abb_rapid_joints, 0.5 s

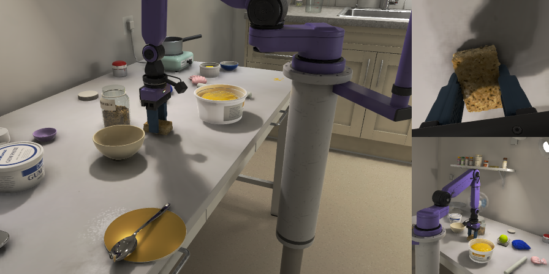R joints 17 25 56 119 -1 5 -2, 353 -247 19, 0 0 -100, 64 76 0, 44. Camera 573 744 462, -32 -84 -43, -94 35 0
MoveAbsJ [17.2,25.4,56.1,119.1,-0.9,4.7,-1.6], vmax, fine, tool0;
g_MoveTo 43.9;

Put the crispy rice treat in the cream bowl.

MoveAbsJ [17.2,25.4,54.1,120.0,-1.0,5.8,-1.5], vmax, fine, tool0;
g_MoveTo 40.4;
